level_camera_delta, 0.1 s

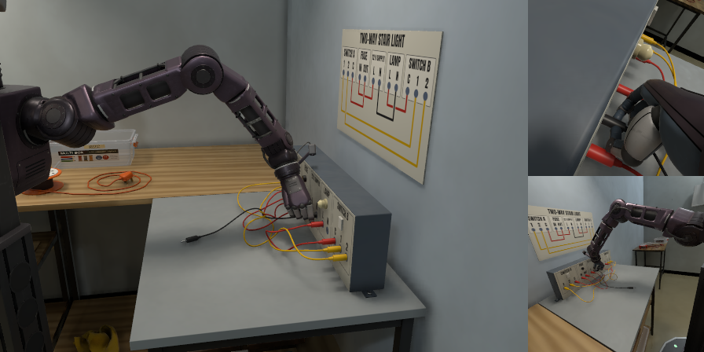R 116 451 997, 32 92 24, 14 21 -97, 1, tips 12 30 89, 15 49 92, 5 38 52, -8 36 47, -18 35 43. Base. Camera 1309, 0 32 95, 100 0 0

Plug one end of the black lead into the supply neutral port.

R505499503500499499499t507524482i506475479m500500500r500499500l500500500 B500500500
